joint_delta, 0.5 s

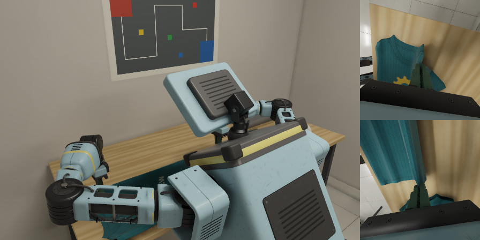R joints 134 50 -99 105 -78 92 -36, 493 -256 115, -9 0 -100, 100 1 -9, 4. L joints 132 62 -97 98 99 -97 -54, 499 379 113, -10 -1 -99, 99 0 -10, 4. Torso joints 346. Base. Camera -395 596 779, 76 -52 -39, -57 -82 -2

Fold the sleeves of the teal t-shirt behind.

R520513514527529530518498 L520517514531518462520497
